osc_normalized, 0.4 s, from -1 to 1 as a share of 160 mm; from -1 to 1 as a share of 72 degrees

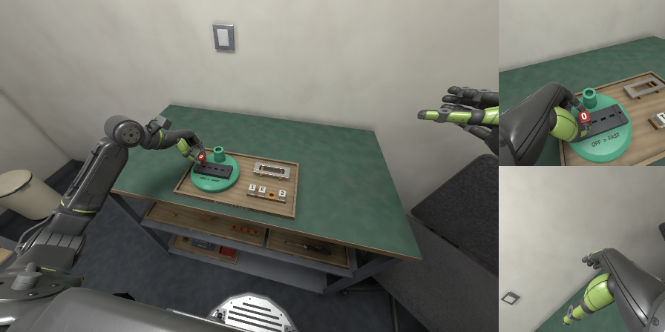R 459 -259 356, 67 72 -19, 73 -68 3, 96, tips 15 -12 123, 21 106 124, 4 106 125, -13 107 122, -28 104 102. L 484 257 100, -1 -50 -87, -100 3 -1, 8, tips 15 -30 124, 16 -63 125, 7 -44 63, -10 -42 56, -22 -42 51. Base. Camera 100 16 514, 67 14 -73, 20 -98 0

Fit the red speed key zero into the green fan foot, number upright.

[0.000, 0.000, 0.000, 0.000, 0.000, 0.000, -1.00, 0.000, 0.000, 0.000, 0.000, 0.000, 0.000, 0.000, 0.000, 0.000, 0.000, 0.000, 0.000, 0.000, 0.000, 0.000, -0.001, -0.002, -0.070, 0.002, 0.004, 0.004, 1.00, 0.000, 0.000, 0.000, 0.000, 0.000, 0.000, 0.000, 0.000, 0.000, 0.000, 0.000, 0.000, 0.000, 0.000, 0.000, 0.000, 0.000, 0.000]
